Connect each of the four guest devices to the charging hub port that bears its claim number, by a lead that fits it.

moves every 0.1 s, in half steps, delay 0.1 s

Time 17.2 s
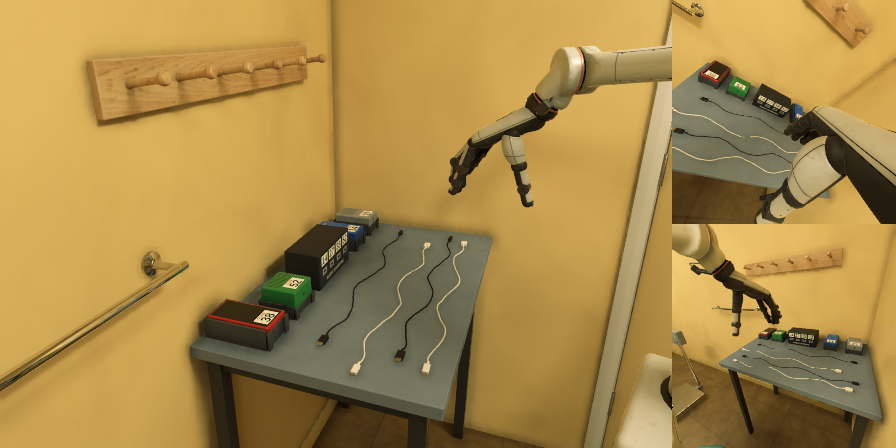C521 R581584509500600501422499562137t521485675i530648677m506649678r482650673l460647646e663518404

hold
B502498501
B507493503
R501500502 B515486506
B523480509
B529474511
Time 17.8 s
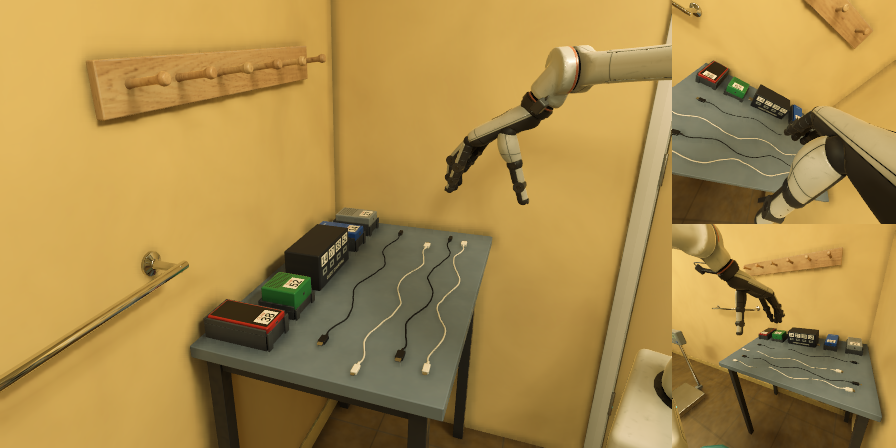C521 R579584514500600501421499561137t521484675i530648677m506649678r482650673l460647646e663518408

B534468514
B540464516
B544460518
B546458519
B548457520
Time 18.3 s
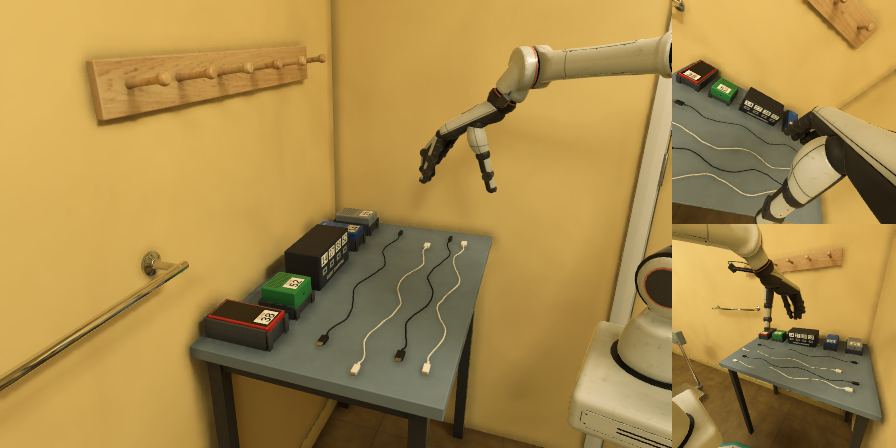C521 R567584537500600501417499556137t521484675i530648677m506649678r482650673l460647646e658518434

B551455520
B551454520
B549455520
B545459519
B541463517
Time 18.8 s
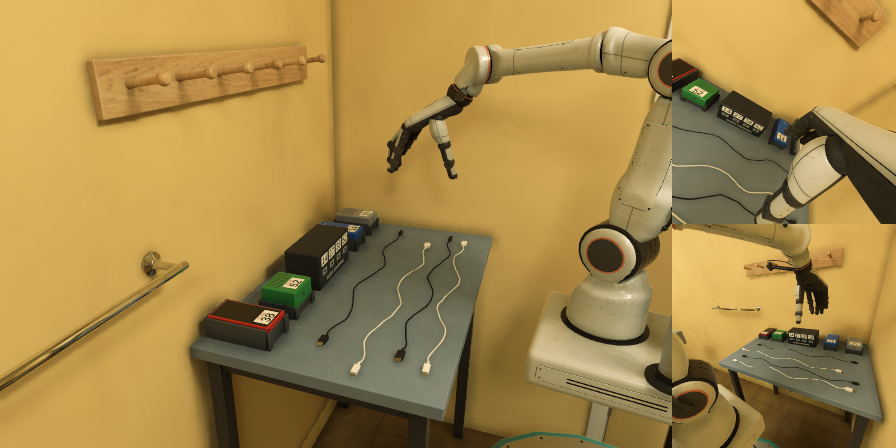C521 R551584565500600500413500550137t521484675i530648677m506649678r482650673l460647646e649518469

B537467515
B532471513
B526477510
B520482508
B512489505
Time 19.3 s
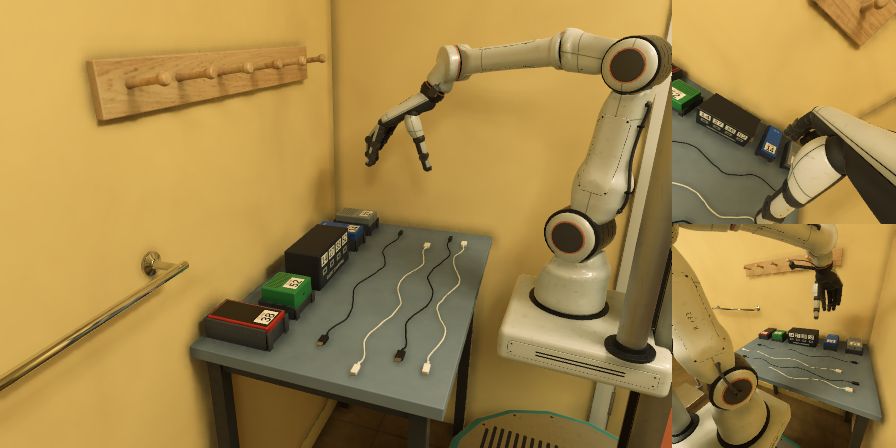C521 R538584583500600500411500545137t521484675i530648677m506649678r482650673l460647646e641518494

hold
hold
hold
hold
hold
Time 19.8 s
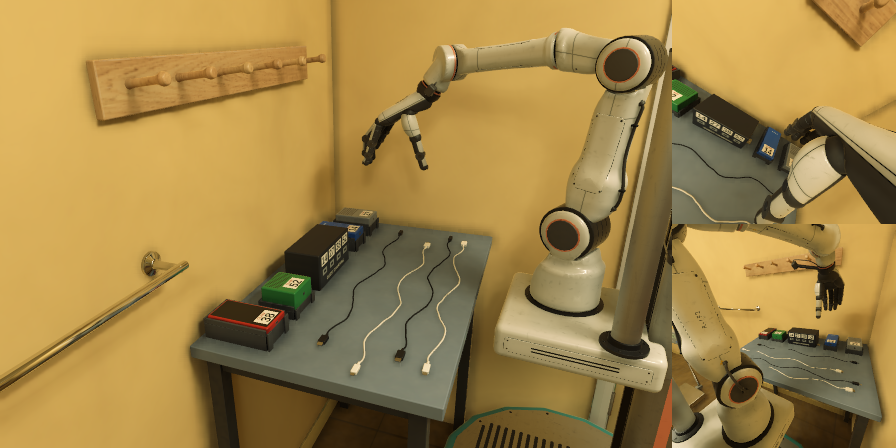C521 R537584584500600500411499545137t521484675i530648677m506649678r482650673l460647646e639518497

hold
Ri499500500m500491500r500498500
Ri496500500m500463493r500472500l501489505
Ri493500499m501428466r501427480l505450508
Ri493500499m503427436r503413438l510415480
Rm503456444r503443427l509424439
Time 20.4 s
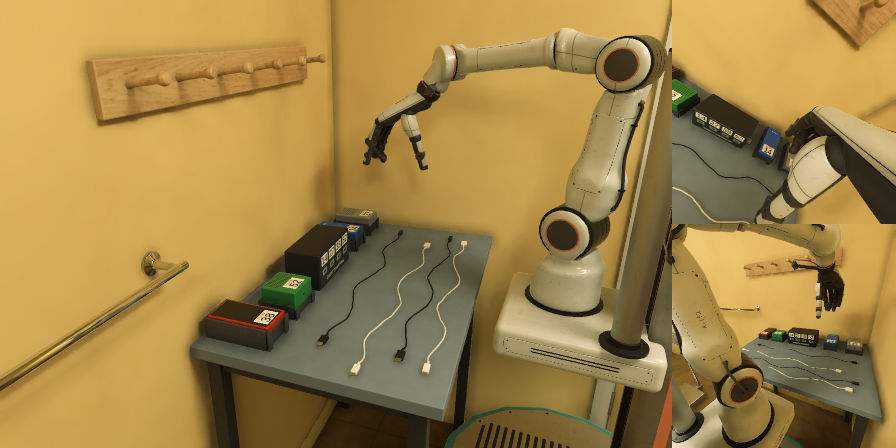C521 R537584584500600500411499545113t521485675i524648677m506589657r483594664l463613655e639518497

Rr503481450l508463438
Rm501497490r501499484l501495464
Rm500499492r500500497l499503489
R500500497t500502501i500490502r500501494l500501493
R494506487t500508501i500485502
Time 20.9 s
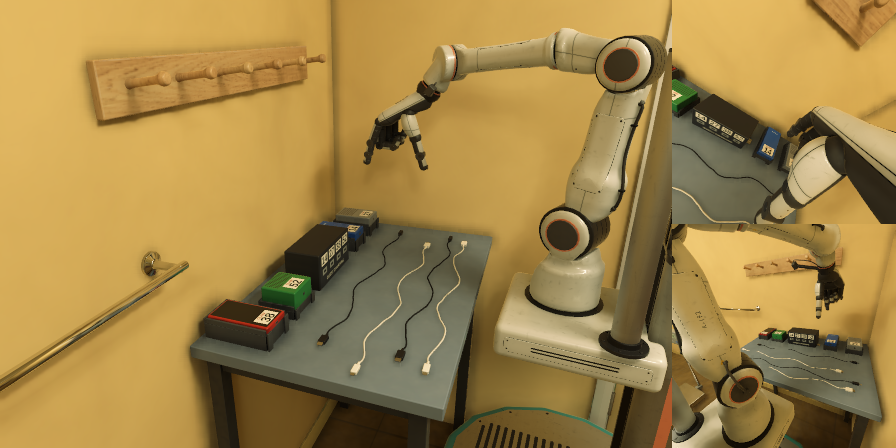C521 R537584584500600500411499545100t521484675i522648676m509562607r486557599l470556589e639518497

R489516473500498500500t500511501i500483501
R479528450500496500500t500514501i500487500
R468538431500494500500i500488500
R465544423500494500500i500486500
R465546420500494500500t500503498i500487499
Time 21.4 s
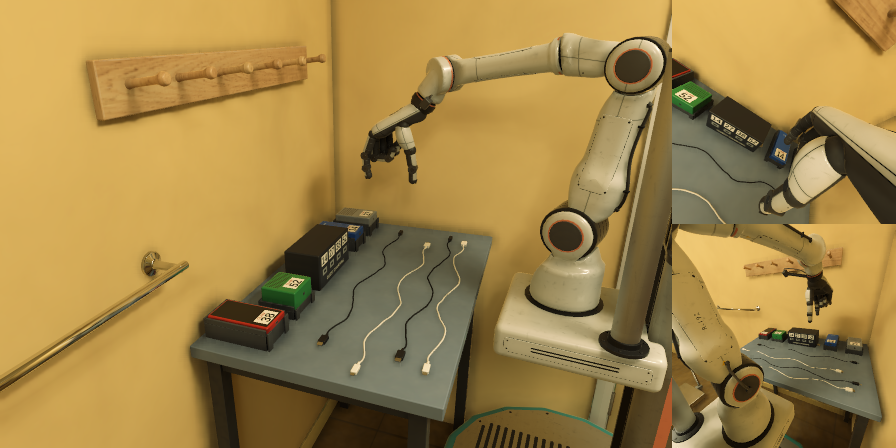C521 R531591571500600501409500542071t522501678i522623678m508562606r486557594l470555585e643518497

R463548417498494501500t500508499i500488492
R463546417500494503500t500511500i501488483
R464546419500494503500t500512500i502488481
R465544420498494501500t500512500i502490487
R464548419498494501500t500511496i502490495
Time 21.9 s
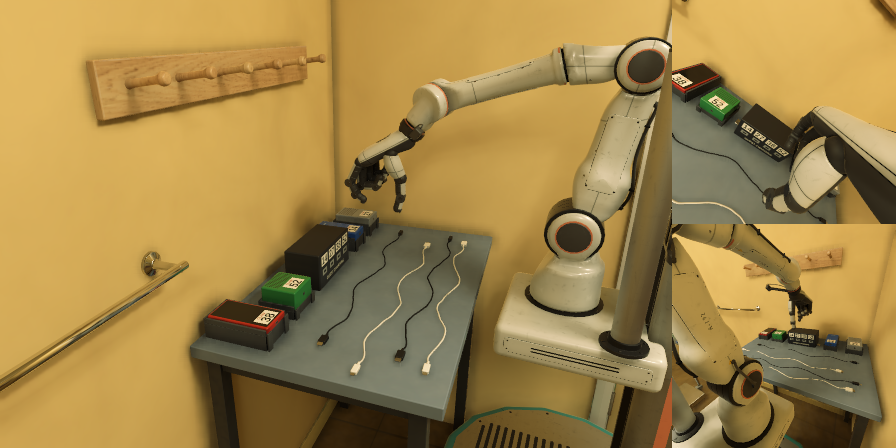C521 R522604549500600501407500537047t522513677i523601659m508562606r486557594l470555585e647519500

R464548419498494501500t500510491i501494499
R464548419498494501500t500511483i500495500
R464546422498494501500t501510482i500497500
R464546422498494501500t502510487
R464546419498494501500t502509494
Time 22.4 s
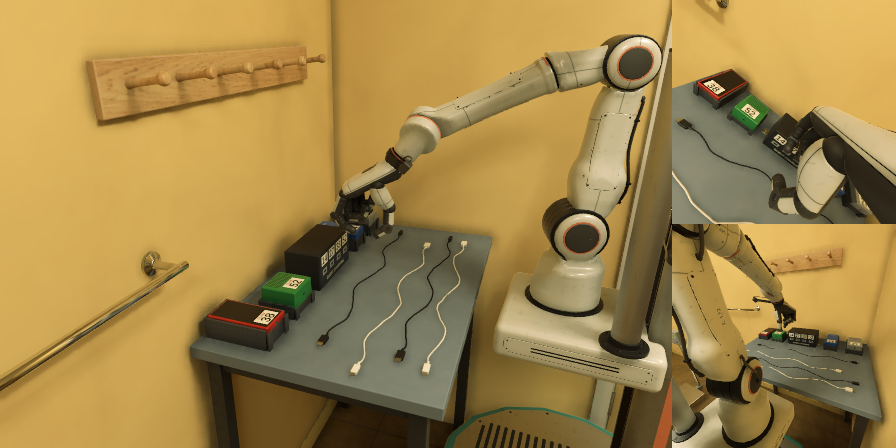C521 R511617527500600501405500531024t523532658i524593657m508562605r486557594l470555585e641518505

R463546420498494501500t501508499
R463548420497494502500t499496503i500497499
R463548420497494502500t500506497i501489496m500500497r500500497l500500497
R464546419498494501500t501503499i500499500m500500501r499500500l501500500
R464544422498494501500t502510496i501495498m500500499r500500498l500500499
